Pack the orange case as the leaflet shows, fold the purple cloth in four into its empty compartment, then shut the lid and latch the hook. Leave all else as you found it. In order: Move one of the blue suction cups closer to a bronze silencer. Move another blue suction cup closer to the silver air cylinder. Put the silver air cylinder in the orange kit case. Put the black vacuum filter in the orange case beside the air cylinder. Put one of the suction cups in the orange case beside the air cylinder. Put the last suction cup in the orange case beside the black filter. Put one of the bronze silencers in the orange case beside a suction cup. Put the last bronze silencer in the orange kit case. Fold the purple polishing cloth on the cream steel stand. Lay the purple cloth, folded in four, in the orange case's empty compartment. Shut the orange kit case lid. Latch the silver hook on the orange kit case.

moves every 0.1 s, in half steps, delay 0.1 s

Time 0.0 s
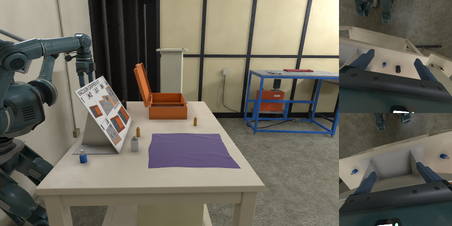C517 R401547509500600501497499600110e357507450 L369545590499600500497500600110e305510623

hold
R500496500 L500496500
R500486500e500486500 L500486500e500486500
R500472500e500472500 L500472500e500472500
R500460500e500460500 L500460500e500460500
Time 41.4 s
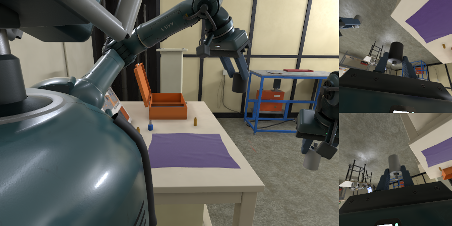C517 R595556365522582553408500539031e567505265 L555517400550582529450500586038e471501418

B566468522
B566468521
B564468521
B561469520
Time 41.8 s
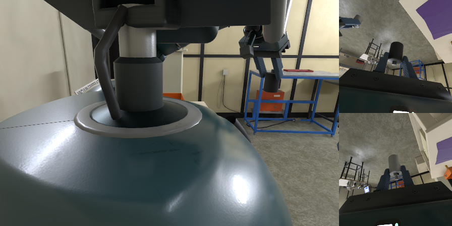C517 R621556371519582554406500533031e599505269 L579517402548582532444500583038e493501415

B558471520
B555473518
B551475517
B545477515
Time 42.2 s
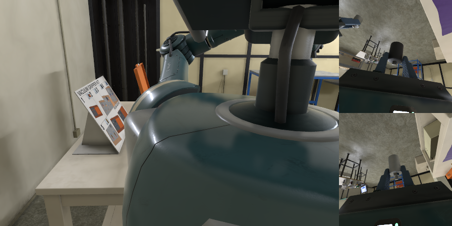C517 R643556377516582555404500528031e626505274 L600517406546582535440500580038e513501414

B539480513
B533483510
B526486508
B519490507
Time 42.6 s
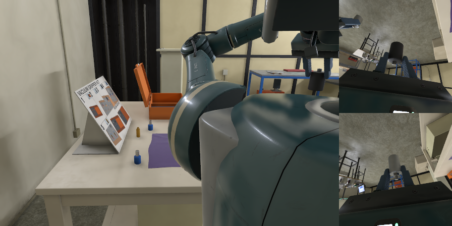C517 R657556381514582556403500524031e640505276 L612517408544582536437500578038e523501414

B512494505
hold
hold
hold
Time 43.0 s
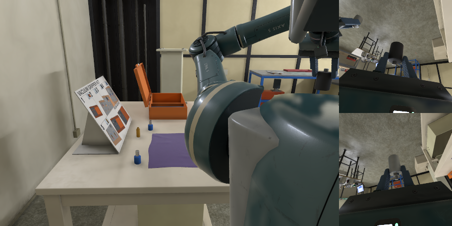C517 R662556383513582556403500523031e646505278 L617517410544582537436500577038e527501414

hold
hold
B501500501
B509497511
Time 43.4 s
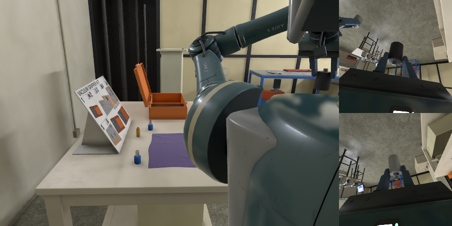C517 R661556383513582556403500523031e646505278 L616517410544582537436500577038e527501414

B524493527
B539489544
B547487553
B546487552
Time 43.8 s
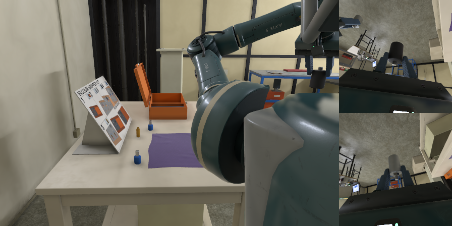C517 R663556392510582557401500516031e655505287 L616517416542582540431500572038e527501414

B537490542
B522494525
B509497511
B507496509
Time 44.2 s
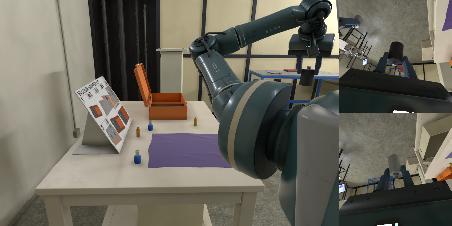C517 R665556412502582557400500503031e671505306 L616518430536582545422500563038e527501416

B514493518
B525488531
B535484542
B544480552
